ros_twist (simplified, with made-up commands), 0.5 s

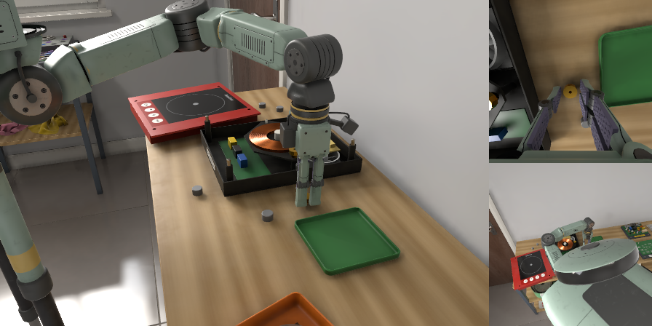R 522 -439 30, -1 0 -100, -61 -79 0, 32. Base. Camera 15 -794 441, 61 62 -50, 70 -72 -3

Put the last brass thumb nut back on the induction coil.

twist: {linear: {x: 0.000, y: 0.000, z: -0.008}, angular: {x: 0.00, y: 0.00, z: 0.00}}
gripper: {position: 0.015}
cmd_vel: {linear: {x: 0.000, y: 0.000}, angular: {z: 0.000}}
